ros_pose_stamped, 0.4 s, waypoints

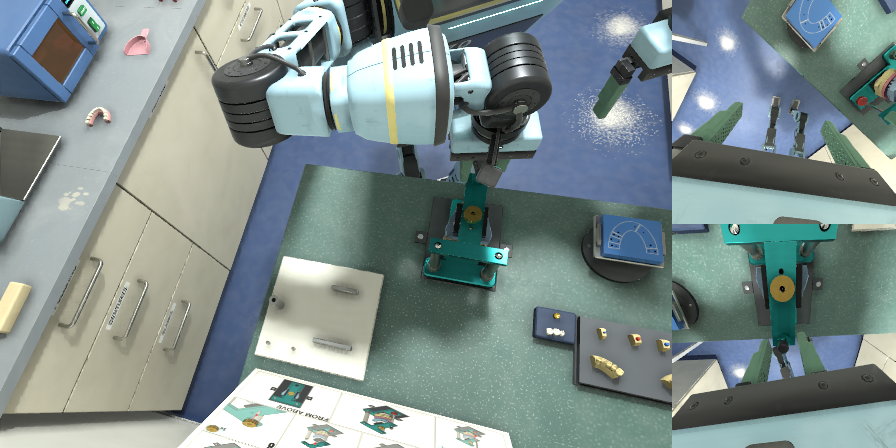R 432 -123 148, 0 -1 -100, -29 -96 1, 36. L 420 112 213, 0 0 -100, 0 -100 0, 110. Base. Camera 725 -340 733, -43 -4 -90, 24 96 -15
right_pose: {position: {x: 0.4319, y: -0.1227, z: 0.1478}, orientation: {x: 0.989, y: -0.145, z: 0.000, w: 0.005}}
right_gripper: {position: 0.0362}
left_pose: {position: {x: 0.4198, y: 0.1119, z: 0.2134}, orientation: {x: 1.000, y: 0.001, z: 0.000, w: 0.000}}
left_gripper: {position: 0.1100}
base: {forward: 0.0000, left: 0.0000, turn_left: 0.000}

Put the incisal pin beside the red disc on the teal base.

right_pose: {position: {x: 0.4318, y: -0.1227, z: 0.1562}, orientation: {x: 0.989, y: -0.145, z: -0.001, w: 0.005}}
left_pose: {position: {x: 0.4196, y: 0.1116, z: 0.2137}, orientation: {x: 1.000, y: 0.001, z: 0.000, w: 0.000}}
base: {forward: -0.0001, left: 0.0000, turn_left: 0.000}
